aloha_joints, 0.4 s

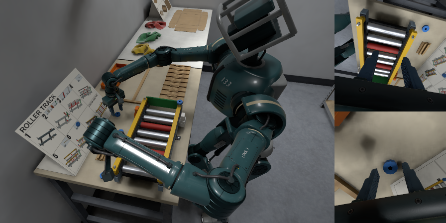R joints 81 15 -90 49 -95 83 -107, 609 -144 37, 0 -1 -100, 63 78 -1, 45. L joints 111 57 -98 84 120 -95 107, 477 292 262, -8 -34 -94, 98 -22 0, 45. Torso joints 379. Base. Camera 338 681 843, 0 -71 -70, -100 0 0
[1.940, 0.999, -1.712, 1.469, 2.099, -1.665, 1.876, 0.41, 1.416, 0.262, -1.578, 0.849, -1.665, 1.443, -1.866, 0.41, 0.379, 0.000, 0.000, 0.000]

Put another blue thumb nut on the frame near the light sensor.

[1.940, 0.999, -1.712, 1.469, 2.099, -1.665, 1.876, 0.41, 1.386, 0.249, -1.586, 0.819, -1.674, 1.411, -1.878, 0.41, 0.379, 0.000, 0.000, 0.000]
